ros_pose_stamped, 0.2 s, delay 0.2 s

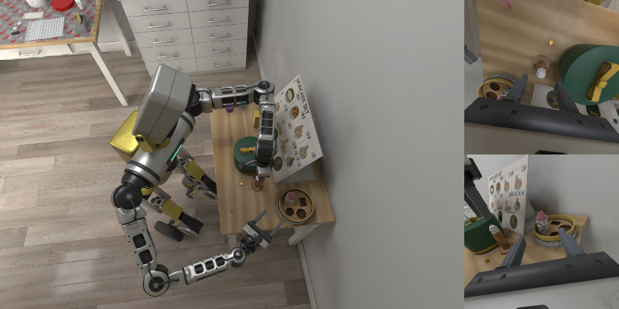R 523 -18 102, 29 94 -18, 96 -29 0, 66. L 406 130 147, -1 0 -100, -54 84 0, 55. Base. Camera 508 -326 1200, -21 41 -89, 90 44 -1
right_pose: {position: {x: 0.5234, y: -0.0177, z: 0.1019}, orientation: {x: -0.616, y: -0.456, z: -0.516, w: 0.382}}
right_gripper: {position: 0.0661}
left_pose: {position: {x: 0.4059, y: 0.1296, z: 0.1467}, orientation: {x: 0.282, y: -0.959, z: 0.000, w: 0.004}}
left_gripper: {position: 0.0548}
base: {forward: 0.0000, left: 0.0000, turn_left: 0.000}

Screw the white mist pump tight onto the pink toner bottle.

right_pose: {position: {x: 0.5238, y: -0.0177, z: 0.1013}, orientation: {x: -0.617, y: -0.455, z: -0.516, w: 0.381}}
left_pose: {position: {x: 0.4056, y: 0.1287, z: 0.1286}, orientation: {x: 0.282, y: -0.959, z: 0.001, w: 0.000}}
left_gripper: {position: 0.0438}
